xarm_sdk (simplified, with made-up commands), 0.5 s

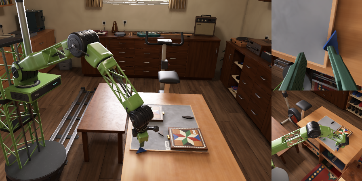R 979 -227 54, -10 36 -93, 55 -76 -35, 39. Base. Camera 1243 -1199 831, -27 87 -42, 95 30 2
arm.set_servo_cartesian([978.5, -227.4, 53.6, -159.4, -7.0, 33.4])
arm.set_gripper_position(321)
base.move(0.0, 0.0, 0.0)

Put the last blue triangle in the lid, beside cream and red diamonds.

arm.set_servo_cartesian([982.2, -250.9, 48.0, -154.4, -7.7, 30.8])
base.move(0.0, 0.1, 0.0)
